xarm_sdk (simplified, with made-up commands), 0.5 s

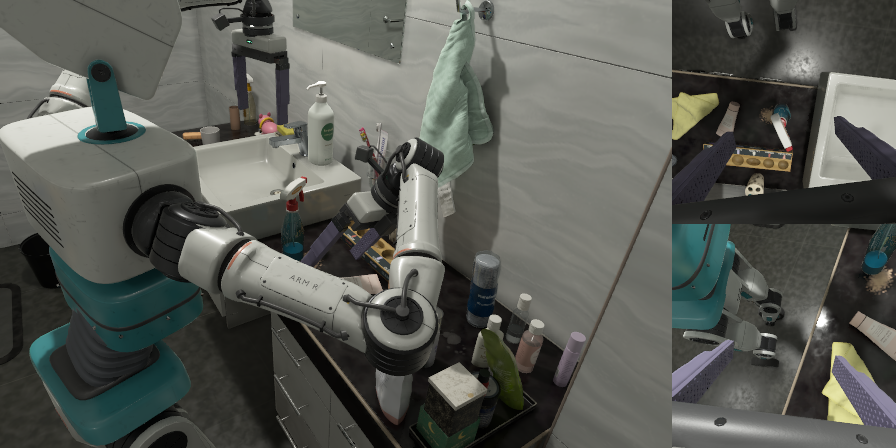R 329 -261 251, -23 47 -85, 96 -2 -28, 128. L 436 75 429, 0 0 -100, 0 100 0, 128. Base. Camera -217 -759 778, 63 57 -52, 69 -73 3
right.set_servo_cartesian([329.0, -261.3, 250.7, -162.0, -26.6, 80.4])
right.set_gripper_position(850)
left.set_servo_cartesian([436.3, 74.7, 428.7, -180.0, 0.0, -179.9])
left.set_gripper_position(850)
base.move(0.0, 0.0, 0.0)

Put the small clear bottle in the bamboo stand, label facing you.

right.set_servo_cartesian([327.8, -261.2, 251.3, -162.2, -26.6, 80.4])
left.set_servo_cartesian([435.2, 74.5, 429.3, -180.0, 0.0, -179.9])
base.move(77.3, 3.3, 3.7)
